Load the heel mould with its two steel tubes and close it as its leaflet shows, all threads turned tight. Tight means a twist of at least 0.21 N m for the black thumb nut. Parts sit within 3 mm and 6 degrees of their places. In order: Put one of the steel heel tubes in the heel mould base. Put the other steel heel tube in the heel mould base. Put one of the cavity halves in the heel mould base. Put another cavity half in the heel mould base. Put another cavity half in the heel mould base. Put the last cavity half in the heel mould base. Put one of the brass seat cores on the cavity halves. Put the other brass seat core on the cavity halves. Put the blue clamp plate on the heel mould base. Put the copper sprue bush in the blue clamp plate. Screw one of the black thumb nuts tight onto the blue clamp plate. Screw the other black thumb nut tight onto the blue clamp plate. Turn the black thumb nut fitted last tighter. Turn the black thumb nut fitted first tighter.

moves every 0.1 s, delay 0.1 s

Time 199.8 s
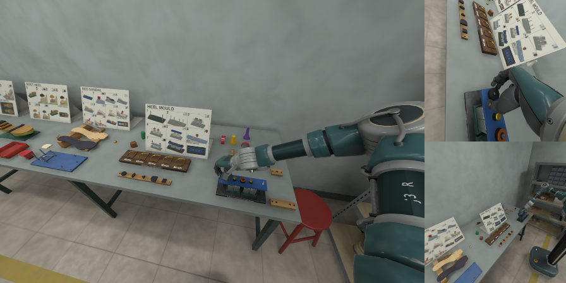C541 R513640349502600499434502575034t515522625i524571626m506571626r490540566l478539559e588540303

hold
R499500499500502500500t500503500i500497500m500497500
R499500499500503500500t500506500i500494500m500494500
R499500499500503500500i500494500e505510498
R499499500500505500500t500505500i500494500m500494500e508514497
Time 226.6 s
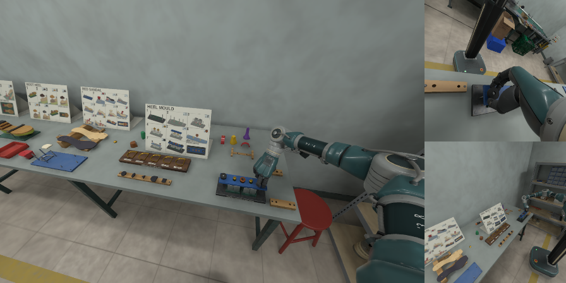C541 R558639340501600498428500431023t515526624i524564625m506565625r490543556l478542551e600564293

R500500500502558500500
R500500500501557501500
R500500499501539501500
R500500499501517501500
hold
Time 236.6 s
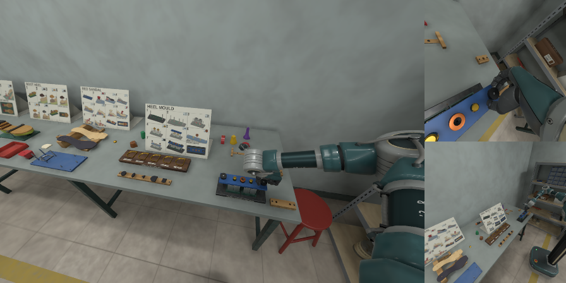C541 R559639340500600498589501545034t515522624i523572625m506572626r490540566l479540559e598551296

R499499498500444500500e538509454
R500499498500444500500e538512448
R500499499501445500500
R501500499501451500500
R500499500500456501500
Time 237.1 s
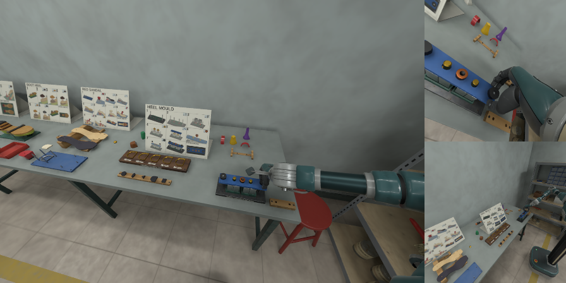C541 R558640340502600498509502600034t515522624i523572625m506572626r490540566l479540559e615555275

R500499500500465501500
R501499501501481501500
hold
hold
R499499499
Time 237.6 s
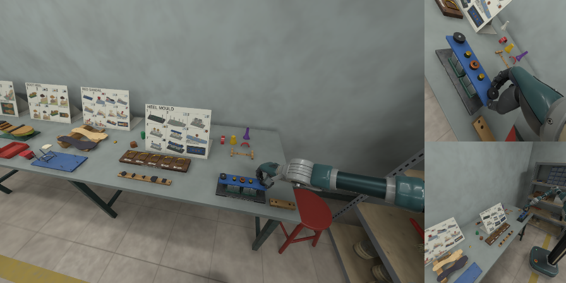C541 R558640341501600499468502595034t515522624i523572625m506572626r490540566l479540559e618554266

Rt500505500i500495500m500495500
R499500499500502500500m500494500
R499500499500503500500t500505500i500495500m500494500
R499500499500504500500t500499500i500495500m500494500e502505498
R499500499500506500500t500499500i500494500m500497500
R499500499500513500500t501507498i500498499m500497498
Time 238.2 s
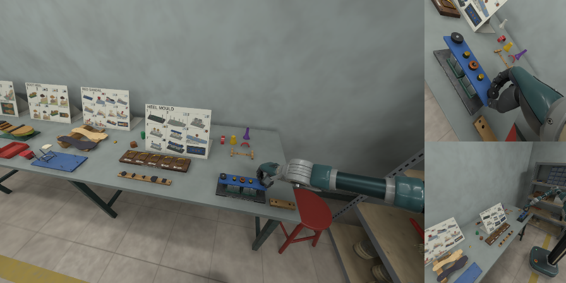C541 R558639341501600499472502596026t515525625i524566626m506566626r490540566l479540559e619554266

R499500499500524500500t501515496i499496498m500495497r500500497l500500498
R499500498500539500500t502521494i499494497m500493496
R498499499501551500500t502518495i499492498m500492497r500500497l500500497
R498499500501556500500r500500497
R498499501500557500500t503516496r500500497l501500498
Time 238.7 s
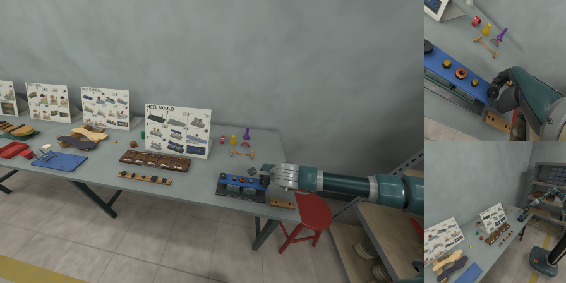C541 R558640340500600498526502596023t514527624i524566625m506565625r490540563l479540557e615557274

R498499501500556499500r500500497l501501498
R499500500500556499500e467508539
R499500500500557499500t505517495r500500497l500500498
R499500500500557500500
R499500500499556500500r500501498l500500498e473498524
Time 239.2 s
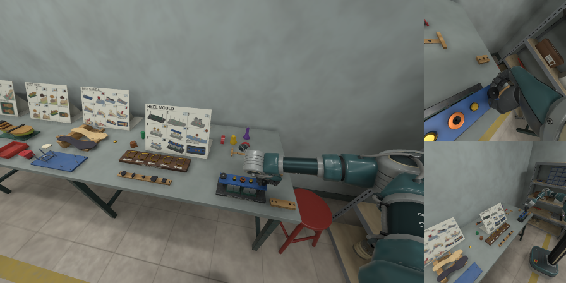C541 R559639340501600499596500527023t514527624i524565625m506565625r490540560l479540554e600562295

R499500500499556500500e472483524
R499500500500557500500e478485518
R499500500501557500500r499501499l500501499
R500500500501557500500
R500500500500557501500
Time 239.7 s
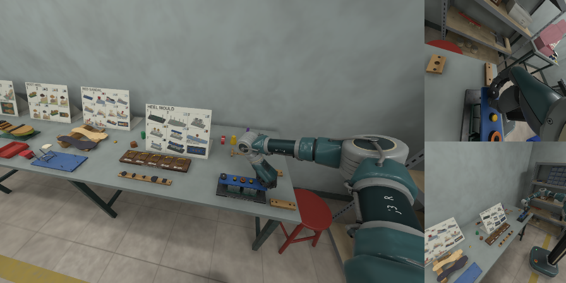C541 R559640340501600499573498432023t515527624i524565625m506565625r490541557l479541552e589560304

R500500500500557501500t504517496r500501499l500501499e507508494
R500500499501557501500
R500500499501557500500
R501500499501557500500
R501500499501557501500
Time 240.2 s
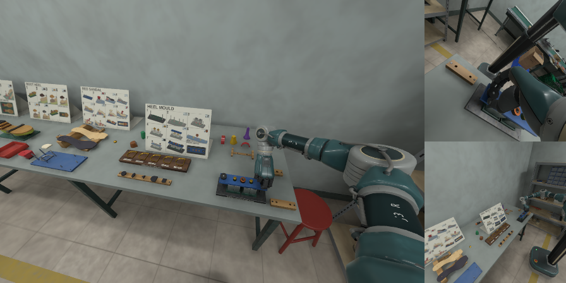C541 R558639340501600499489499401023t515527624i524565625m506564625r490542556l478542551e594564299

R501500499501557501500
R500500499501557501500
R500500499502557500500
R500500499502557500500
R500499499502549501500
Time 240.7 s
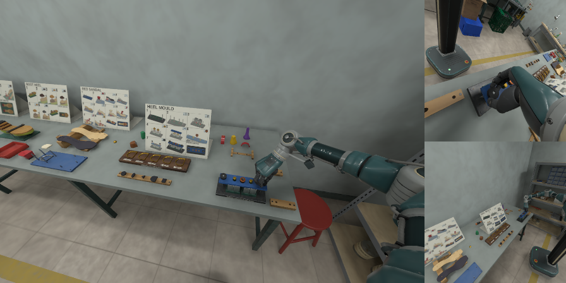C541 R558639340501600498409500458023t515527624i524565625m506565625r490542556l478542551e609564282

R500499499501528501500
hold
Ri498491497r500501500
hold
Rt503510497i499495498m500495498
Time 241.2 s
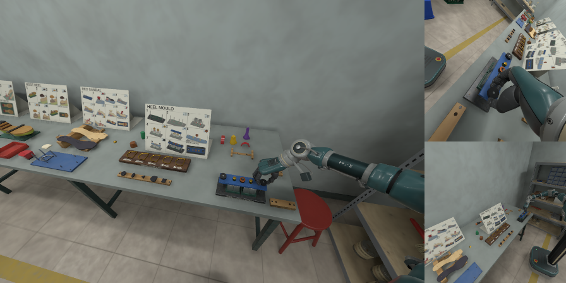C541 R558639340501600498401501511023t515527624i524566625m506565625r490542556l478542551e615563273

R499499498501498500500t500502500i500499500m500499500r500499500
R499499498501497500500t500499500i500501500m500501500
R499499499500496500500t500499500i500501500m500502500
R499499499500493500500t500499500i500502500m500502500
R499499499500487500500t500498500i500503500m500503500
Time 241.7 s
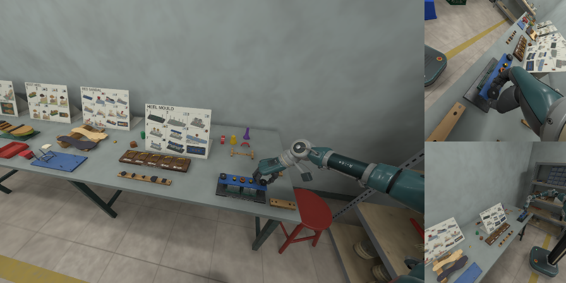C541 R558639340501600498400501508027t515525625i524567625m506566626r490542556l478542551e615563274

R499500499500477500500t500496500i500504500m500504500
R499500499500461500500t500497500m500504500
R499500500500449500500m500502500e472503540
R498499500499444500500r500500503l500498504
R498498500499444499500r500499503l500499503
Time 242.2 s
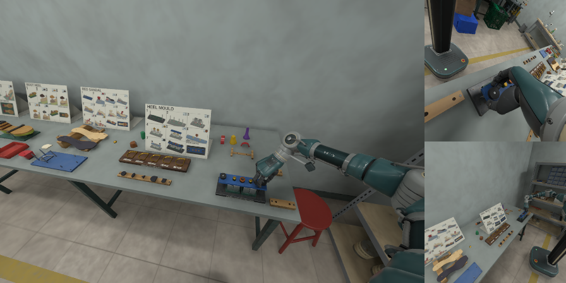C541 R558640340500600499411500454035t515522624i524572625m506572626r490542556l478542551e607565285

R499499498499444499500r500499507l501498506
R499499498500444499500l500500503
R499499499500443499500l500500503
R499499500499443499500r500500502l500500502
R499499500499444499500r500500502e482486515
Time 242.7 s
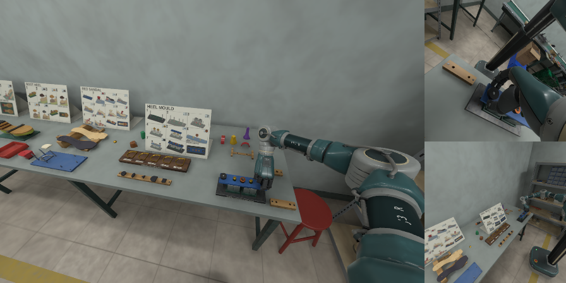C541 R558639340500600499493499400035t515522624i524572625m506572626r490540563l478540557e593565300

R499499499500444499500r500500502e488480510
R499498499500443500500l501500501
R499499499500444500500
R499500499500444500500l500499501
R499499499500444499500l500499501
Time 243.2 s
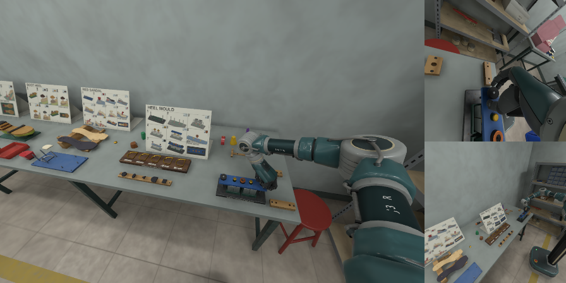C541 R558641340500600499582499443035t515522624i524572625m506572626r490540566l479540559e589559303

R499499499500444499500
R499499499500445500500
R499499499500445500500
R498499499500444500500
R498499498500444500500e535500461
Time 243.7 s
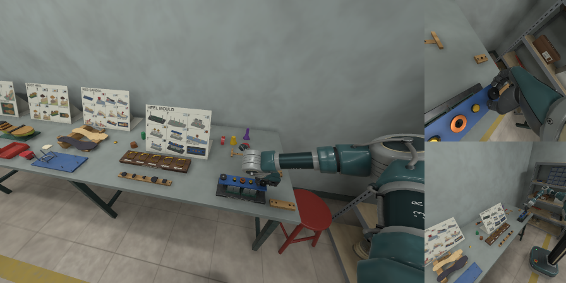C541 R559641340501600498591500541035t515522624i524572625m506572626r490540566l479539560e599553296

R499499498500444500500e538509452
R500499499500444500500e537513447
R501498499500447501500
R501499499500452501500
R500499500500457501500
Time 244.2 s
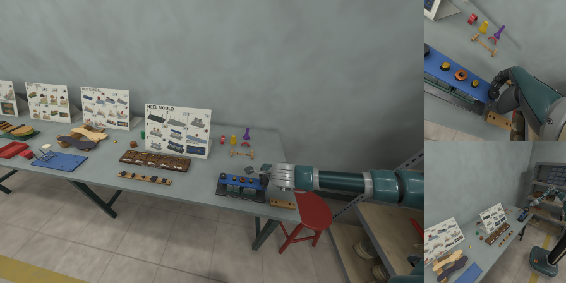C541 R558640340501600497513502599035t515522624i524572625m506572626r490540566l479539560e615554273

R500499501501469501500
R500499501501486501500
hold
hold
hold
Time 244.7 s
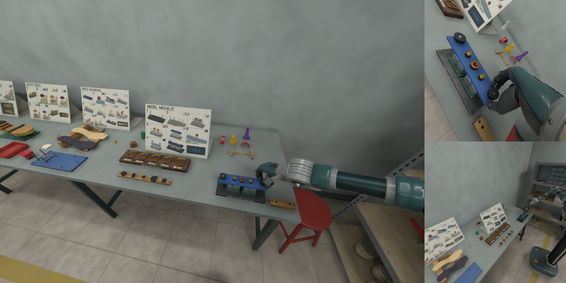C541 R558639340501600499468502595035t515522624i524572625m506572626r490540566l479539560e618553266

hold
hold
R500500499
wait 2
Rt500501500i500499500m500499500
R499500499500501500500t500505500i500495500m500494500
R499500499500503500500
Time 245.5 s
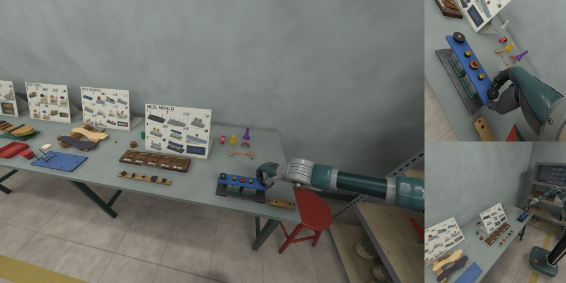C541 R558640340501600498469502595034t515522624i524571625m506571626r490540566l479539560e618554266

R499500499500504500500t500505500i500495500m500494500e501505499
R498499499500505500500t500500499i500495500e502506499
R499499499501511500500i500495500m500499499
R499499499501519500500t501504499i499499499m500497498
R499500499500535500500t501512498i499497498m500494497r500500498l500500498
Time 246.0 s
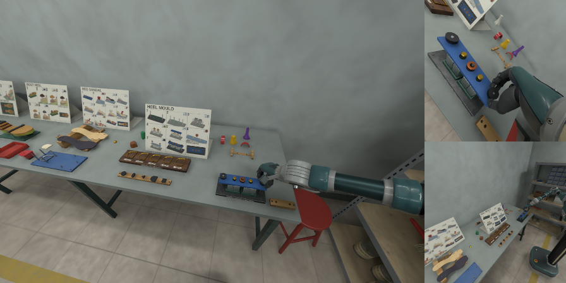C541 R558640341501600499482501598027t514524624i524565626m506566626r490540566l479539560e618556266

R499500499500548500500t502514497i499495498m500492497r500500497l501500497
R498499500500555500500t501513497
R498499500500556500500t501514496i499493498m500491497r500500497l501501497
R499500500500557499500t502516496i498493498m500490497r500500497
R499500500500557499500t503517496i498493498l500500498e468508540
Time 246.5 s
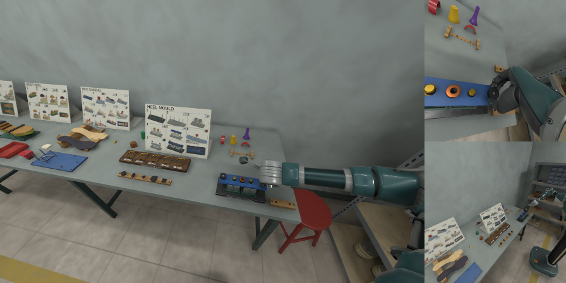C541 R558640340500600498566501575024t514527624i524565625m506566625r490540562l479540556e610560282

R499500499500556499500r500500497l500500498
R499500499500556499500l500500498
R499500499499557500500e471503526
R499500499499557500500r500501498l500501498e473487524
R499500499500556500500e475483521
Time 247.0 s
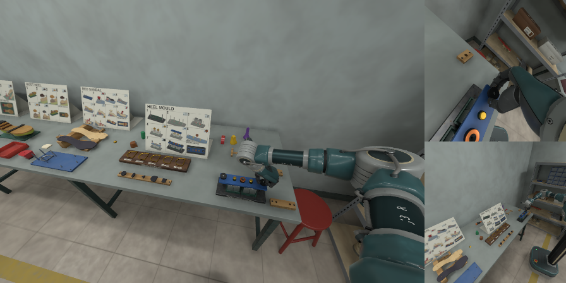C541 R559640340500600499600499492023t515527624i523565625m507566625r491540559l479540553e595564298

R499500499500556500500e481487515
R499500499501557500500m499490496r499501499l500501499
R499500499501557500500e498506502
R500500499500557501500
R500500500500556501500t501517495r500501499
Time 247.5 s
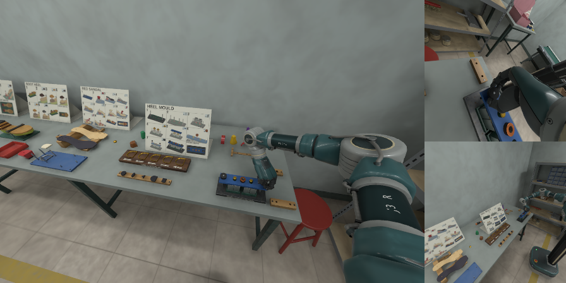C541 R558638340501600499535498406023t515527624i524565625m506566625r490542557l478541551e588558304

R500500499501556500500
R499500499501557500500
R499500499501557500500
R500500500501556501500
R500500500502556501500
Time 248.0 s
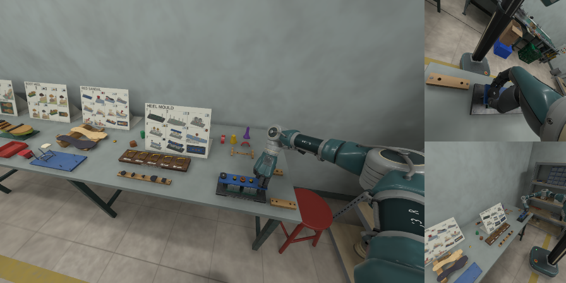C541 R558638340502600498438499421023t515527624i523565625m506566625r490542556l478542551e598562296

R500500500502557500500
R500500500502557500500
R500499500502553500500
R500499500502534501500
R500499500501513501500
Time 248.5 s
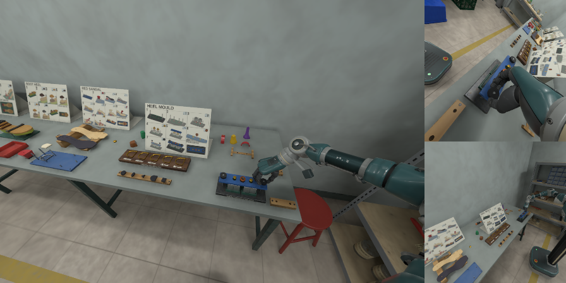C541 R558638340501600498400502506023t515527624i523565625m506566625r490542556l478542551e613561277

hold
hold
R500499500501499500500t501512497i499494499m500492498
R500499500501497500500t500504499i500498499m500497499
R499499500501496500500t500499500i500501500m500501500
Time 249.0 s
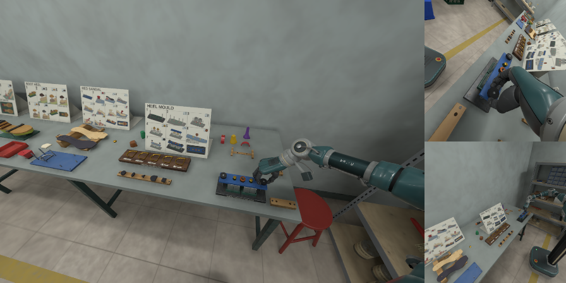C541 R558638340500600498401501510024t515527624i524566625m506566626r490542556l478542551e615561274

R499499500500495500500t499499500
R499499499500489500500t499498500i500501500m500502500
R499500499500481499500t499498500i500502500m500502500
R499500499500466499500t499497500i500503500m500503500
R499500499500452500500t500498500
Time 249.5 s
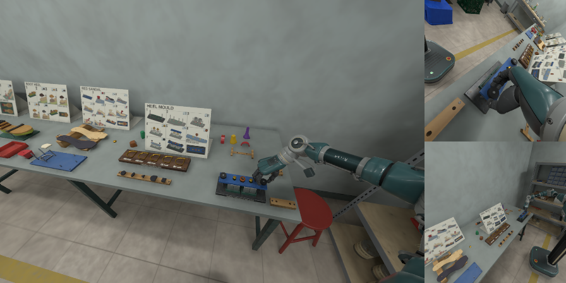C541 R558638341501600498400501493029t515525624i524568625m506569626r490542556l478542551e613562277

R498499499499445500500r500499502l500499501
R498499499499443500500r500497503l500499504
R498499499499443500500t500499500r500498506l500499503e466499535
R499499498499444499500l501499505
R499499499500444499500r500500503l501499504
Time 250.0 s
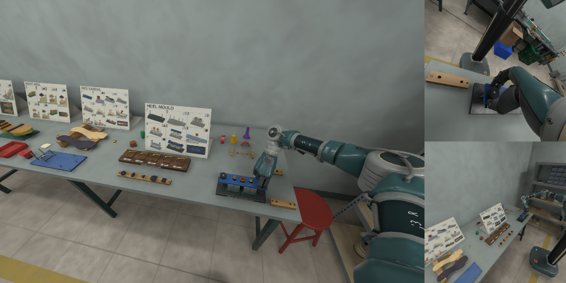C541 R558639340500600499457499410033t515523624i524571625m506571626r490540561l478540554e598564295

R499499499500443499500r500500502l501499504
R499499499500443499500r500500502
R499499499500443499500r500500502
R499499499500443499500r500500502l500500501e493488506
R499499499500444499500r500500502
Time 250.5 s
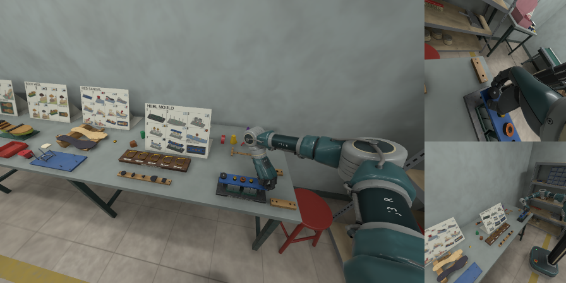C541 R558639340500600499556499417034t515522624i524571625m506571626r490540564l479539559e589561303

R499499499500444499500
R499499499499444499500
R499499499499444500500
R499499499500445500500
R499499499500445500500e525487478
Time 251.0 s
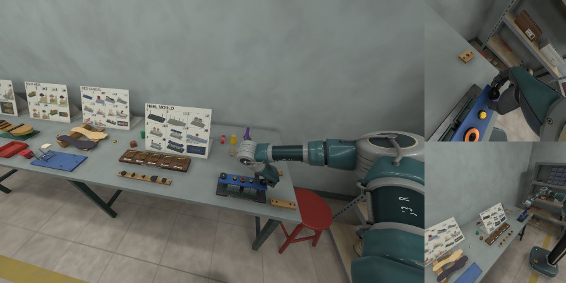C541 R559639340501600498600500506034t515522624i524571625m506571626r490540566l479539560e593555300

R498499499500444500500
R498499498500444500500e534501463
R499499498500444500500e539510453
R500499499500444500500
R500498499500445501500
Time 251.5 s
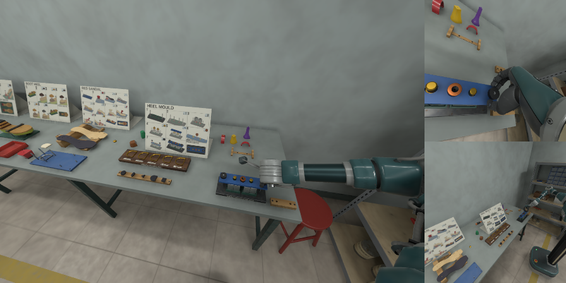C541 R558639340501600498547501588034t515522624i524571625m506571626r490540566l479539560e608552284

R500499499500450501500
R500500499500456501500
R500499500501465501500
R500498501501481501500
hold
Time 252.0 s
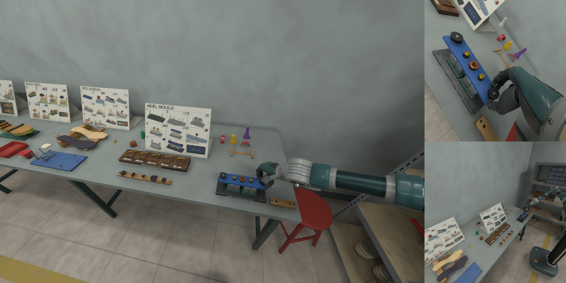C541 R558638340501600498470502595034t515522624i524571625m506571626r490540566l479539560e618552267

hold
R500500499
Rt500504500i500496500m500495499
R500500499500502500500i500495500m500494499
R499500499500504500500t500504500i500495500
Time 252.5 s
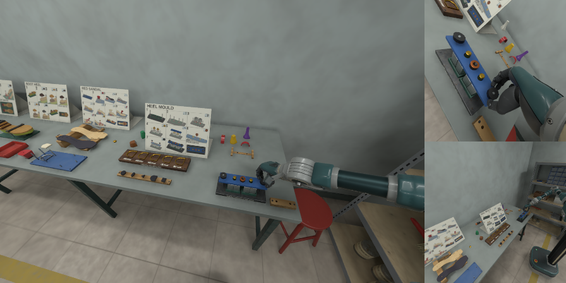C541 R558638341501600498468502595032t515523624i524570625m506570626r490540566l479539560e618552266

R499500499500504500500t500499500i500495500m500496500e502506498
R499500499501506500500t501500500i500499500m500501500e501508498
R499500499500513500500t501507498i499498499m500499499r500500499l500500499
R499500499500523500500t502514497i499496498m500496498r500500497l500500497
R498499499500537500500t501511498i499496499m500496499l501500497
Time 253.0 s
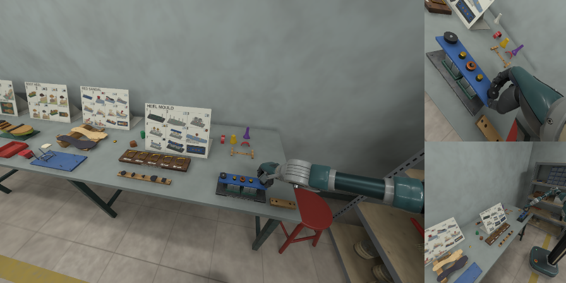C541 R558639341501600498480502598027t515524624i524566625m506566625r490540566l479539559e618555267

R498499500501547500500i499495499m500496499r500500497
R498499500501553500500t502511498i499494499m500495499r500500497l501501498
R499499500500555499500t503514497i499493498m500494498l501500498
R499500500500556499500t503516496m500493498r500500497l500500498e467506545
R499500500500557499500t504517496i499493498r500500497l500500498
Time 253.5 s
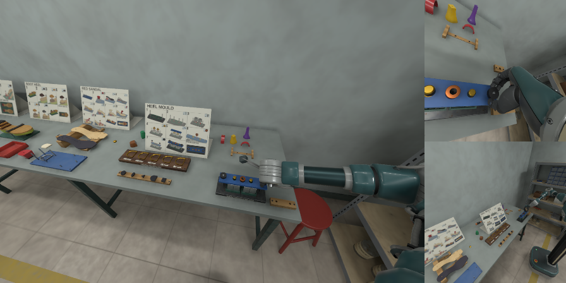C541 R558639340500600499567501574024t514526624i524565625m506565625r490540561l479540555e610558282

R499499500500557499500l500500498
R499500500500556500500r500501498l500501498
R499500500500556500500e472500525
R499500500499557500500e472487524
R499500500499557500500m500493497r500501499l500501499
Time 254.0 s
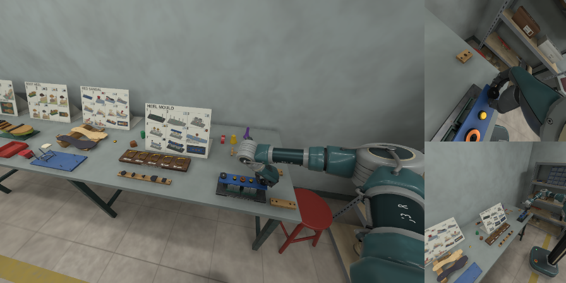C541 R558639340501600499598499480024t514526624i524565625m506565625r490540558l479540552e595562299

R500500500500557500500e484494512
R500500499500556500500
R500500500501557500500r499501499l500501499
R500500499501557500500
R500500499501557500500
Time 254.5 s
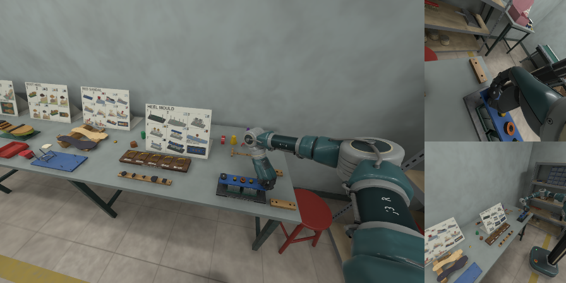C541 R558640340501600499534499406024t514527624i524566625m506565625r490542557l478542551e589561303

R500500499500557501500r500502499
R501500499501557501500
R501500499501557501500
R500500499501557501500
R500500499501557500500
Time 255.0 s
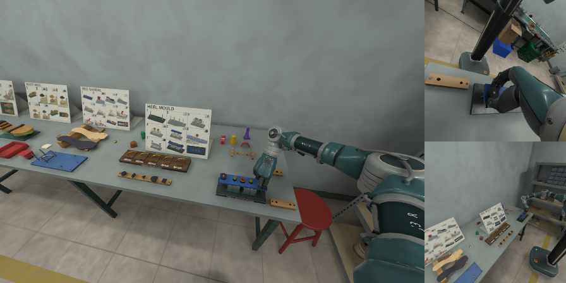C541 R558640340501600498437499423024t514527624i524565625m506565625r490543556l478542551e599565295

R500500499501557500500
R500499499502557501500
R500499499502551501500
R500499499501532501500
hold
